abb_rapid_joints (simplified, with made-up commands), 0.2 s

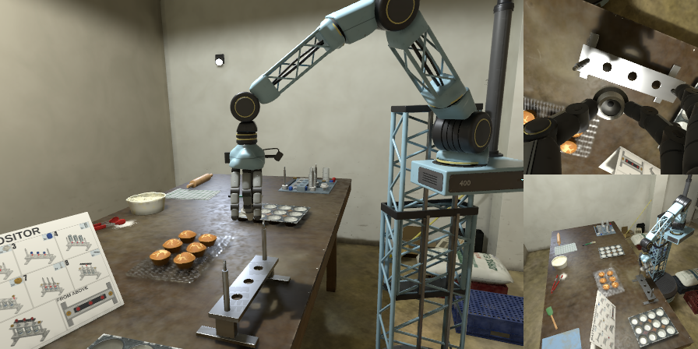R joints 65 41 -24 91 19 52 -88, 168 -722 287, 0 -1 -100, 99 -14 0, 33, tips 0 -29 175, 30 94 176, 0 28 178, -30 95 176. Torso joints 719. Base. Camera 1130 -765 566, -98 9 -20, 9 100 -3
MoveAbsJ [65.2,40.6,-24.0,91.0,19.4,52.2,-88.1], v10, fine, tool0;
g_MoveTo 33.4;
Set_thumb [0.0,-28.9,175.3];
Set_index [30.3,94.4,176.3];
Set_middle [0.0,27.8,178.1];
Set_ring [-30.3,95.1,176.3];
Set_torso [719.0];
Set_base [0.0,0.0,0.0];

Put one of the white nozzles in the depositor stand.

MoveAbsJ [65.6,40.6,-23.8,91.0,19.6,52.1,-88.6], v100, fine, tool0;
g_MoveTo 18.5;
Set_thumb [0.0,-6.6,167.3];
Set_index [30.3,94.3,176.4];
Set_middle [0.0,-10.6,160.6];
Set_ring [-30.3,95.0,176.4];
Set_base [11.2,0.1,0.7];
